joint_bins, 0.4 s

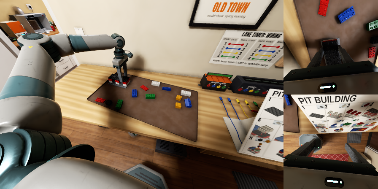R joints -6 118 23 118 -58 89 -144, 415 -437 253, 0 0 -100, 0 -100 0, 128. L joints 106 55 -108 92 99 -84 -51, 631 398 64, 1 0 -100, -100 -5 -1, 63. Torso joints 652. Base. Head 23 46. Camera 127 31 499, 64 27 -71, 39 -92 0

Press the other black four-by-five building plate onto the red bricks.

129 127 128 129 128 128 128 255 128 128 129 127 129 126 127 155 128 128 128 128 128 128
